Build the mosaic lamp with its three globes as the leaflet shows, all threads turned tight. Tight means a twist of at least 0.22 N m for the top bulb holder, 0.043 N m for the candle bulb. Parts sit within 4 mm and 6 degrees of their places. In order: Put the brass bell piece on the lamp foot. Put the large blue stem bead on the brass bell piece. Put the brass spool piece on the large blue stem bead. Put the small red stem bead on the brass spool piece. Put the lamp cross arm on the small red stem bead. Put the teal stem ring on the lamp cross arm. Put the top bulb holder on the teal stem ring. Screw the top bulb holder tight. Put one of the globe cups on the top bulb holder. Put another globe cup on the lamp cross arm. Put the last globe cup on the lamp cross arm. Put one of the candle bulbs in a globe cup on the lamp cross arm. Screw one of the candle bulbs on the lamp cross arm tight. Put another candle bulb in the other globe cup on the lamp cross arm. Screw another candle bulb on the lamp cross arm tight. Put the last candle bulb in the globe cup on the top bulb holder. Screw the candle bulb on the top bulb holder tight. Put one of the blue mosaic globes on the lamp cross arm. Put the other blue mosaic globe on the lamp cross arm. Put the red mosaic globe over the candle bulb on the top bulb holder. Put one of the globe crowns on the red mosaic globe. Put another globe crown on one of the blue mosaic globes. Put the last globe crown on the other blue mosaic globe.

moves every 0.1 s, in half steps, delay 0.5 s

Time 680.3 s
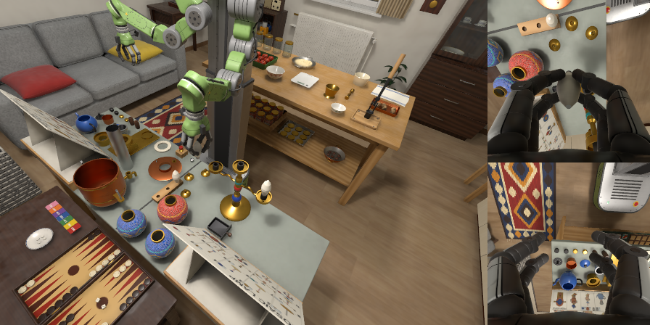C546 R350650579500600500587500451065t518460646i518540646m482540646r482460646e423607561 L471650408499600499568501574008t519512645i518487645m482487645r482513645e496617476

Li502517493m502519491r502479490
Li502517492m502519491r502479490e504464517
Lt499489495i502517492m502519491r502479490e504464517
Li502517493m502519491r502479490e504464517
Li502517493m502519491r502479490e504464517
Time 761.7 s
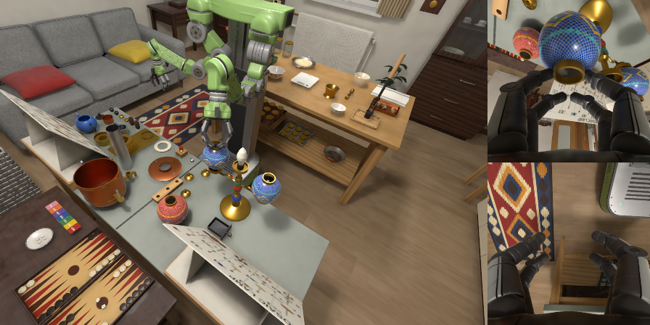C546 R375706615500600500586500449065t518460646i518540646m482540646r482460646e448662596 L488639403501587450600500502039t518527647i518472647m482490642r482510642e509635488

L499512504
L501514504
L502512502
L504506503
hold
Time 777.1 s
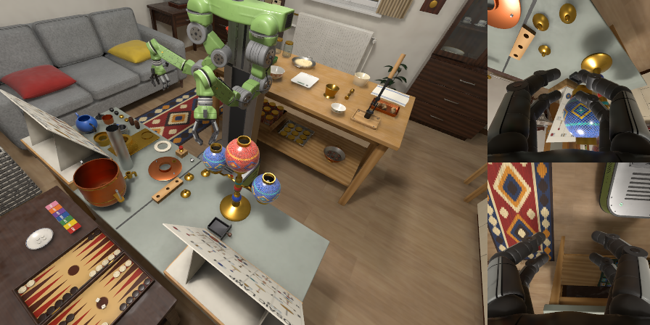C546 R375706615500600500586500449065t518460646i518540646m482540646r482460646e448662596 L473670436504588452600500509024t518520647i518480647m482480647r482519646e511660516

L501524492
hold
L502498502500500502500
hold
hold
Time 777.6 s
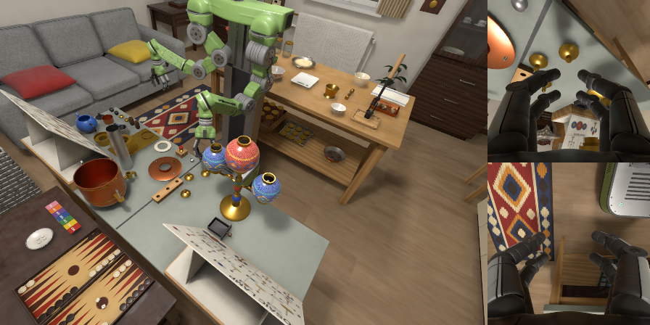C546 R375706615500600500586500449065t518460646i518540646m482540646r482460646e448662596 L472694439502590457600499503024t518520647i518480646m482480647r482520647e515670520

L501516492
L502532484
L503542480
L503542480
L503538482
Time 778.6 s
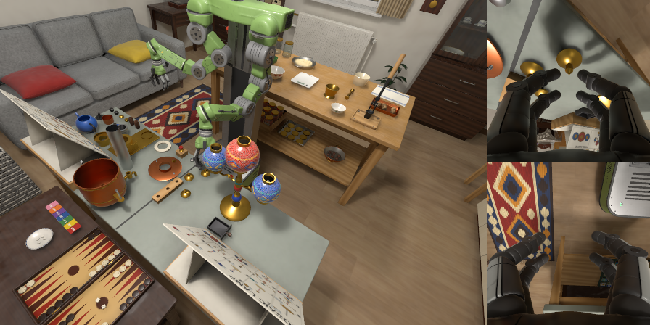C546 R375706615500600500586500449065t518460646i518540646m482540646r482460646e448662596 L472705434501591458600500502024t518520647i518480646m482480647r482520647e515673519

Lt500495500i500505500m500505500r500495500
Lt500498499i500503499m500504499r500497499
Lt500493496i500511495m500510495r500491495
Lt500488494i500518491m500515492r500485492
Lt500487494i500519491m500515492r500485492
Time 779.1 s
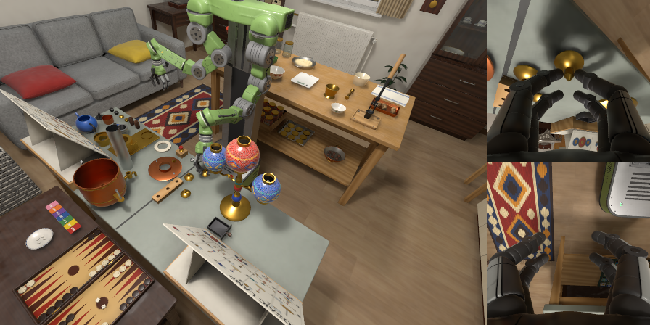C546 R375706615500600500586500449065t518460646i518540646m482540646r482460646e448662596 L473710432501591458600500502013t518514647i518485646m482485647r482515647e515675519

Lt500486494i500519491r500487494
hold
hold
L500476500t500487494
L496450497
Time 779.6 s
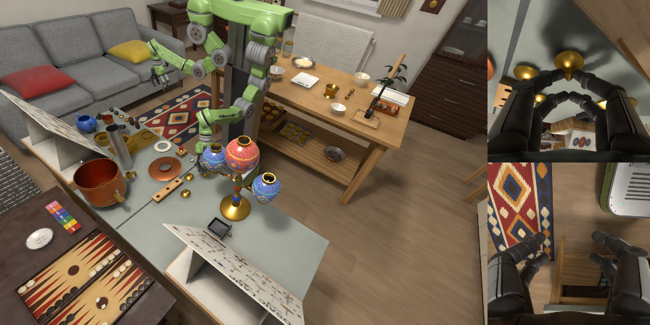C546 R375706615500600500586500449065t518460646i518540646m482540646r482460646e448662596 L473710432501591458600500502009t519512646i518487646m482494644r482506644e515675519

L488420488500496500500
L481400481500494500500
L474382472500492500500
L473376468500490500500
L475372464500488500500
L479372463500488500500
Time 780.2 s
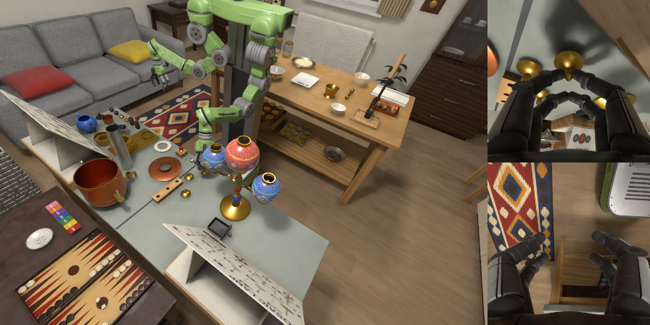C546 R375706615500600500586500449065t518460646i518540646m482540646r482460646e448662596 L472703432501591458600500503008t519512646i518487646m482494644r482505643e513671516

Re500502500 L484372459500488500500e460396445
L488372456500488500500
L499374453500488500500
L509378451500486500500
L522380447498486502500
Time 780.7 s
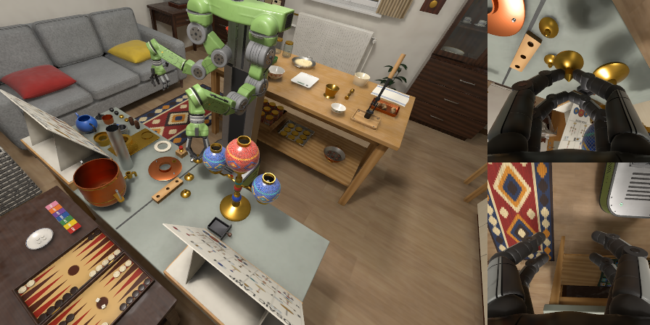C546 R375706615500600500586500449065t518460646i518540646m482540646r482460646e448662596 L466676425504591458599500510008t519512646i518487646m482494644r482505643e504657504

L535384445498486502500
L549388443498488502500
L562394440498488500500
L575406443498488500500
L587416444498488502500
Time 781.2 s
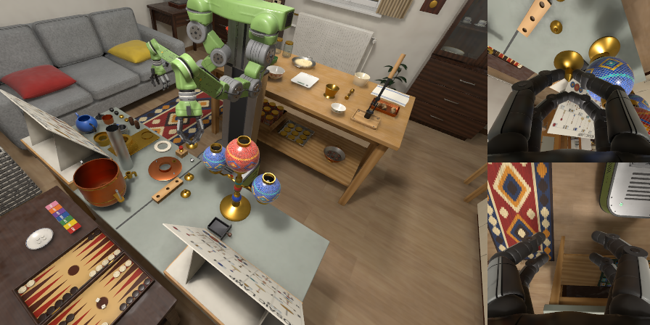C546 R375706615500600500586500449065t518460646i518540646m482540646r482460646e448662596 L464643413510591459598499522008t519512646i518487646m482494644r482505643e495629490

L603430449498488502500
L612446454498490500500
L616468467498492500500e556476480
L610488480498494500500e556494490
L588500493498496500500
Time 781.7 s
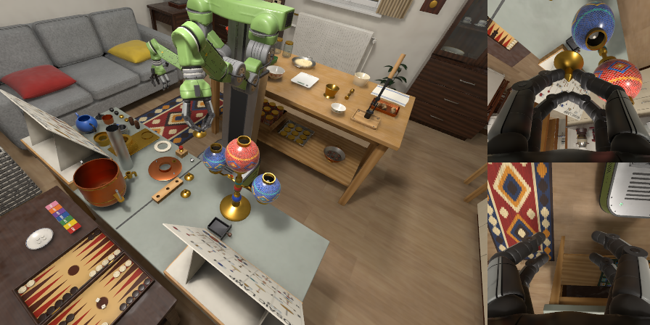C546 R375706615500600500586500449065t518460646i518540646m482540646r482460646e448662596 L477616397514591461594499533008t519512646i518487646m482494644r482505643e498604477

L559506501500496500500
L528504504
L508502503
hold
hold
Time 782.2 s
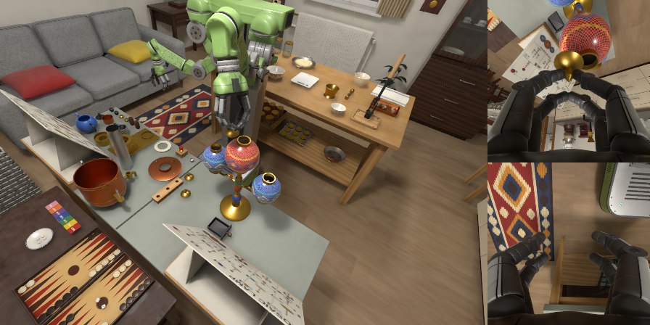C546 R375706615500600500586500449065t518460646i518540646m482540646r482460646e448662596 L505604387517591462591500541008t519512646i518487646m482494644r482505643e511593471

L501508504
L501520506498500500500
L499524506
L499520504
L500512502
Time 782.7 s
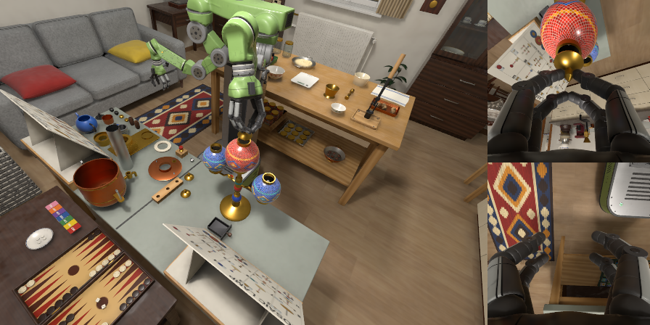C546 R375706615500600500586500449065t518460646i518540646m482540646r482460646e448662596 L513606386518591462590500543008t519512646i518487646m482494644r482505643e515595470

hold
hold
hold
Lt500493497i500510496m500506497r500494497
L499496504t500499500i500501500m500501500r500499500
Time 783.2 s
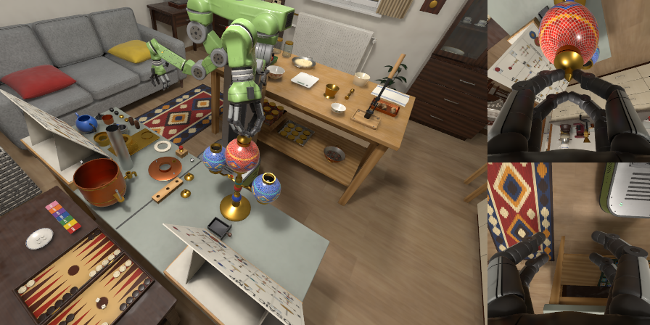C546 R375706615500600500586500449065t518460646i518540646m482540646r482460646e448662596 L513610387518590461590500543008t519512646i518487646m482494644r482505643e515600471

Lt500501500i500499500m500499500r500501500
Lt500502500i500499500m500499500r500502500
Lt500502500i500499500m500498500r500502500
L501496504t500499500i500501500m500501500r500499500
L499484510t500504499i500496499m500494500r500505500
L494472515t500505500i500495500m500491502r500509502
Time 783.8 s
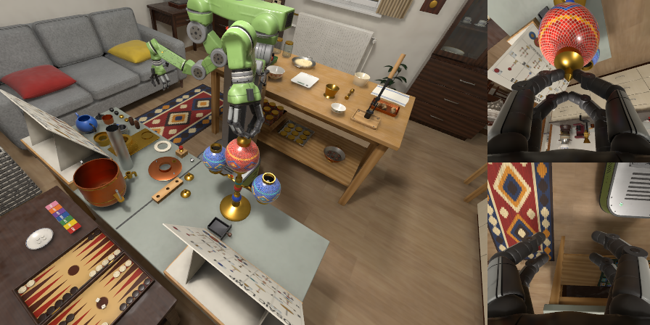C546 R375706615500600500586500449065t518460646i518540646m482540646r482460646e448662596 L513611387518590461590500543010t519512646i518487646m482494644r482506644e515601471

L481468521500504500500t500505500i500495500m500490502r500510502
L466476523500506500500m500493502r500508502
L444492526500510500500m500496501
L425510525500514500500t500501500m500497501
L410536523500520500500
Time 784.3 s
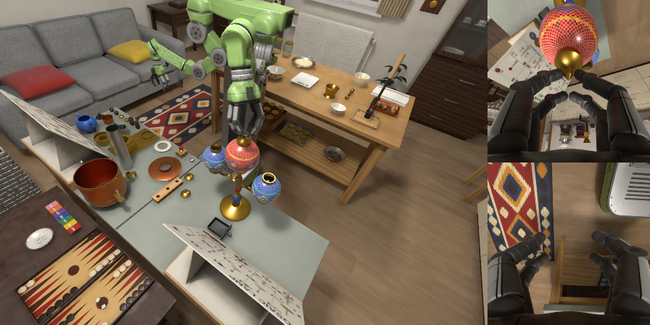C546 R375706615500600500586500449065t518460646i518540646m482540646r482460646e448662596 L512609388518590461590500543016t519516646i518484646m482490644r482510644e515600472

L400556517500526500500m500499500
L401574513500530500500
L407582510502532500500e466564511
Re502492500 L414590507502534500500
L418592506500534502500
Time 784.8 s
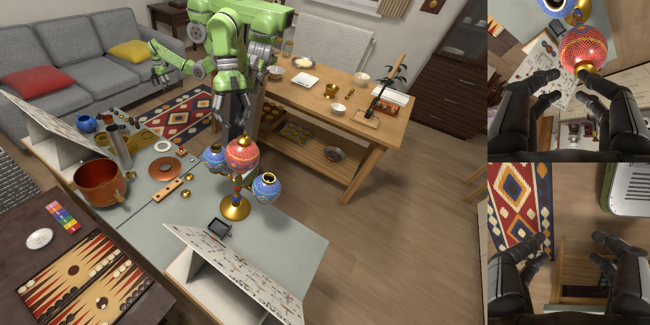C546 R375706615500600500586500449065t518460646i518540646m482540646r482460646e448662596 L496608394514590459595500532024t519520646i518480646m482481647r482519646e508600476

L424598507500534502500
L430604508500536502500
L438608507500534502500
L446612510500534500500
L457616514500530500500
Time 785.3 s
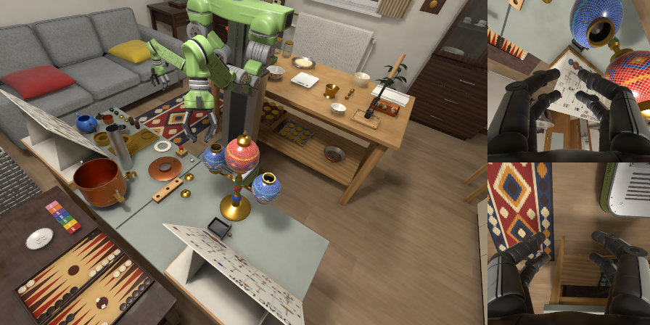C546 R375706615500600500586500449065t518460646i518540646m482540646r482460646e448662596 L473628396504591458600499507024t519520646i518480646m482480646r482519646e500613478

L471620518498528502500
L485624522500524502500
L496622526500518502500
L506614525500510502500
L510604526
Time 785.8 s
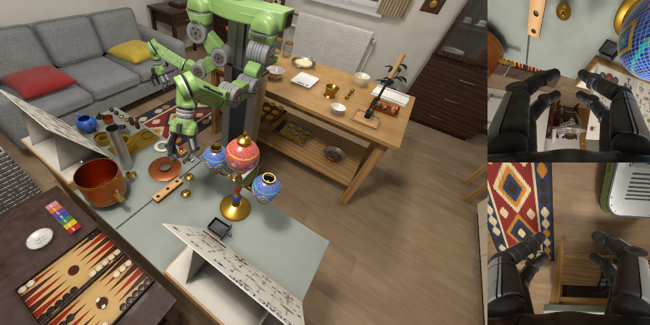C546 R375706615500600500586500449065t518460646i518540646m482540646r482460646e448661596 L456656397491591459597499477024t519520646i518480646m482480646r482519646e496634481

L513578520
L512554516
L509524507
hold
hold
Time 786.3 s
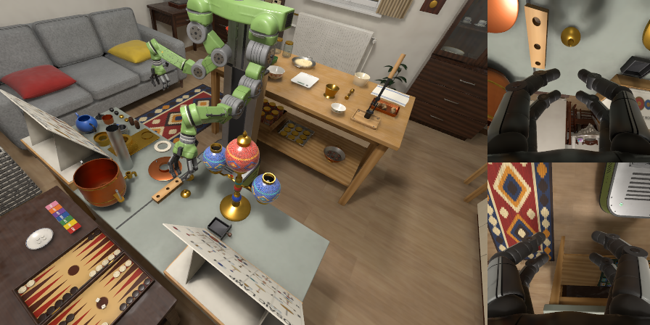C546 R375706615500600500586500449065t518460646i518540646m482540646r482460646e448661596 L453687403484591461592500461024t519520646i518480646m482480646r482519646e500654489

hold
hold
hold
L502498500
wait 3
L499516494
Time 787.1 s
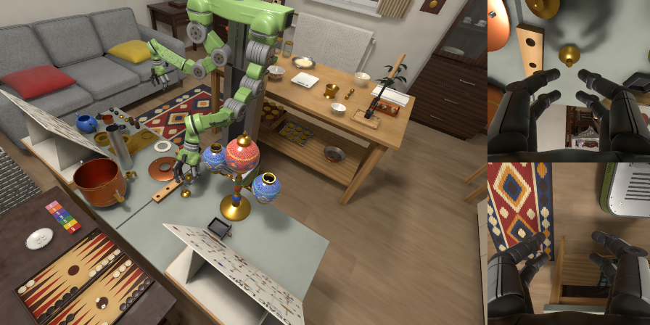C546 R375706615500600500586500449065t518460646i518540646m482540646r482460646e448661596 L455697405484591461592500462024t519520646i518480646m482480646r482519646e503661494

L494532487
L492542483
L492544483
L496538485498502500500
L498528490t500498500i500502500m500503500r500498500
L499516494t500496500i500505500m500505500r500496500
Lt500496500
L500500500t500496500i500505500m500505500r500496500
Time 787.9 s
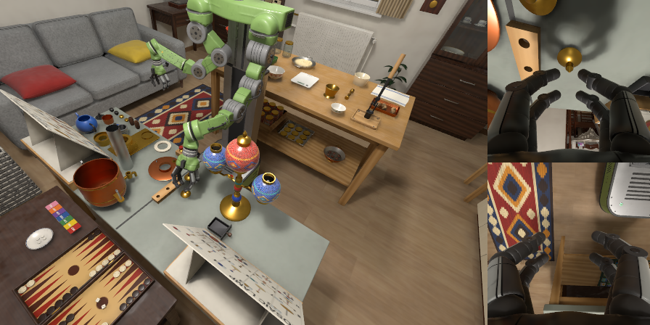C546 R375706615500600500586500449065t518460646i518540646m482540646r482460646e448661596 L453704402484591461592500461024t519520646i518480646m482480646r482519646e502662492

Lt500496500i500505500m500505500r500496500
Lt500496500i500505500m500505500r500496500
Lt500498500i500504500r500496500
Lt500498499i500504498m500503498r500497499
Lt500492497i500512495m500510496r500491496
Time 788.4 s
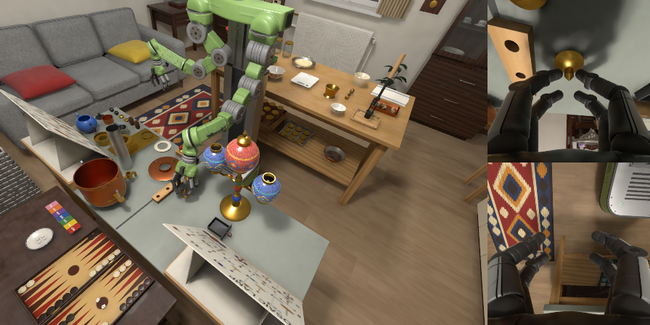C546 R375706615500600500586500449065t518460646i518540646m482540646r482460646e448661596 L452709400484591461592500461016t519516646i518484646m482485647r482516646e502662491

Lt500487494i500518491m500516492r500485492
Lt500486494i500519491m500515493r500485493
L502498502t500486494i500520491m500513493
hold
hold
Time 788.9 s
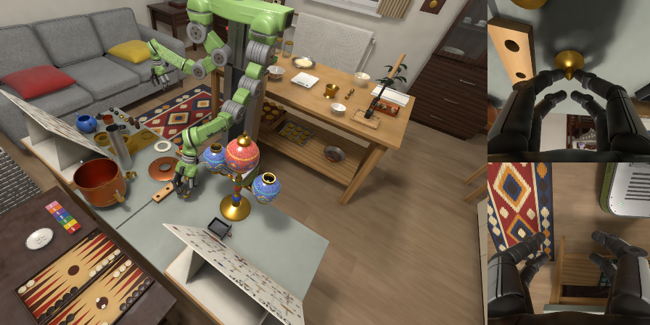C546 R375706615500600500586500449065t518460646i518540646m482540646r482460646e448661596 L452709400484591461592500461011t519514647i518487647m482491645r482510646e502662491

Lr500487494
L502494500
L502478500
L502454498
L501426494
L502404486500498500500
L505388481500494500500
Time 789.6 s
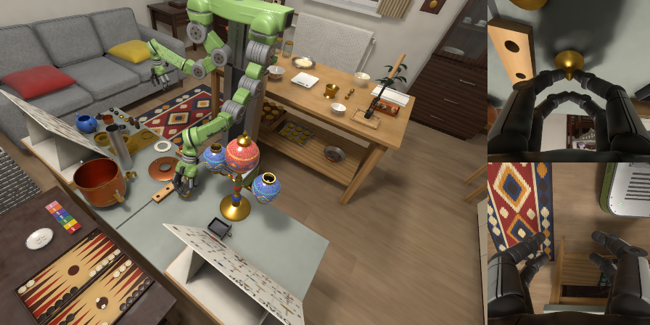C546 R375706615500600500586500449065t518460646i518540646m482540646r482460646e448661596 L452710400484591461592500461008t519512646i518488646m482495644r482506644e502662491

L509380477502490500500
L514374474502488500500
L518376472500486500500
L522378473500482500500
L528380472500480498500
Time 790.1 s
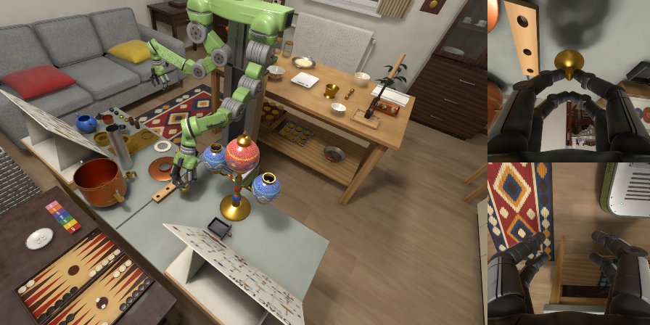C546 R375706615500600500586500449065t518460646i518540646m482540646r482460646e448661596 L453693398484590460592500462008t519512646i518488646m482495644r482506644e501657488

L537380471500480498500
L543384470500480500500
L551386469500478500500
L559390468500476500500
L567396470500476500500
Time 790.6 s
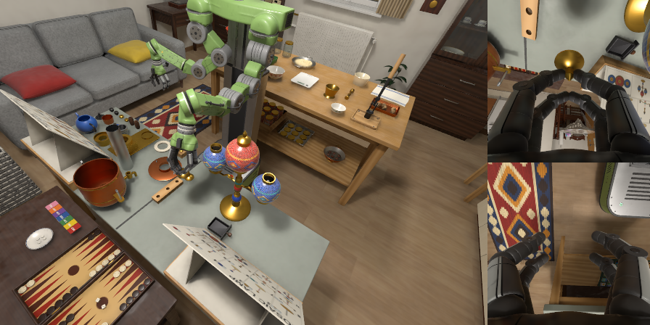C546 R375706615500600500586500449065t518460646i518540646m482540646r482460646e448661596 L458658390490590459597500476008t519512646i518488646m482495644r482506644e497635477

L573400471500476500500
L579408469500476500500
Re500502500 L589414471498476500500e535406485
L599426472498476500500
L605436477498478500500
